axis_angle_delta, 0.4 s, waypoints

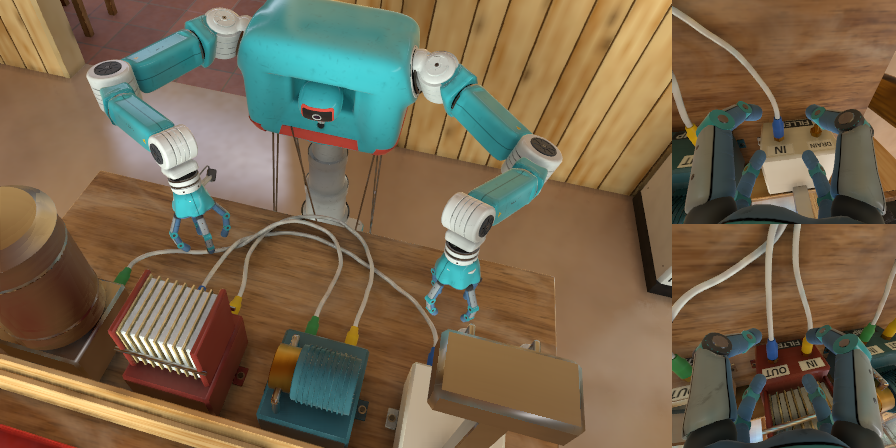R 555 -121 169, 25 25 -94, 67 65 35, 66, tips 0 -40 123, 40 0 123, 0 40 123, -40 0 123. L 557 401 169, 19 11 -97, -68 73 -5, 66, tips 0 40 123, 39 0 123, 0 -40 123, -40 0 123. Base. Camera 1088 268 1011, -61 -13 -78, -26 96 5

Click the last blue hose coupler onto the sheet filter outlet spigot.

right position: -2.3 0.0 1.6; rotation: 0.26 0.91 0.32 0.6; gripper: 6.6; thumb: 0.0 0.0 0.0; index: 0.0 0.0 0.0; middle: 0.0 0.0 0.0; ring: 0.0 0.0 0.0
left position: -2.3 0.0 1.4; rotation: -0.98 0.11 0.16 0.2; gripper: 6.6; thumb: 0.0 0.0 0.0; index: 0.0 0.0 0.0; middle: 0.0 0.0 0.0; ring: 0.0 0.0 0.0
